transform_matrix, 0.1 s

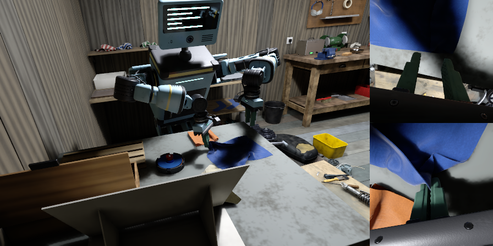R 495 -75 31, 10 13 -99, 59 -81 -4, 2. L 544 129 117, -1 0 -100, -99 13 1, 31. Base. Camera 1285 -497 558, -84 34 -42, 40 91 -7
right matrix: 0.801 0.590 0.102 0.495 0.578 -0.807 0.125 -0.075 0.156 -0.041 -0.987 0.031; gripper: 0.002
left matrix: -0.127 -0.992 -0.007 0.544 -0.992 0.127 -0.001 0.129 0.002 0.007 -1.000 0.117; gripper: 0.031
base: 0.000 0.000 0.000

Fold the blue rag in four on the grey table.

right matrix: 0.801 0.590 0.101 0.495 0.578 -0.807 0.125 -0.075 0.156 -0.042 -0.987 0.031; gripper: 0.005
left matrix: -0.119 -0.993 -0.007 0.533 -0.993 0.119 -0.001 0.134 0.002 0.007 -1.000 0.091
base: 0.000 0.000 -0.001
